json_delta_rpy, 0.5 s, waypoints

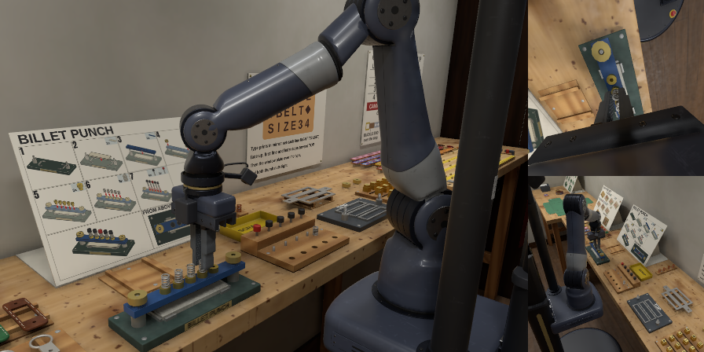R 298 335 81, 0 0 -100, -100 -1 0, 12. Base. Camera -239 779 413, 65 -72 -26, -74 -68 3

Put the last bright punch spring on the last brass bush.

{"arm": {"position": {"x": -0.5, "y": -0.4, "z": 3.9}, "rotation": {"roll": -0.1, "pitch": 0.0, "yaw": 0.0}, "grip": 0.21}, "base": {"forward": 0.0, "left": -0.1, "turn_left": 0.0}}
